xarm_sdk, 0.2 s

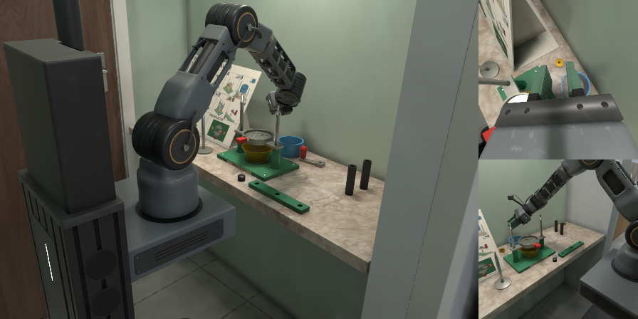R 624 204 169, 41 69 -59, 90 -40 15, 28. Base. Camera -402 -776 591, 60 69 -40, 76 -65 2
arm.set_servo_cartesian([624.0, 204.0, 169.1, 165.4, -52.4, 77.5])
arm.set_gripper_position(250)
base.move(0.0, 0.0, 0.0)

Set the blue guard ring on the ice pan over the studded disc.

arm.set_servo_cartesian([622.9, 197.0, 150.3, 169.6, -51.3, 83.2])
base.move(0.1, 0.0, 0.0)
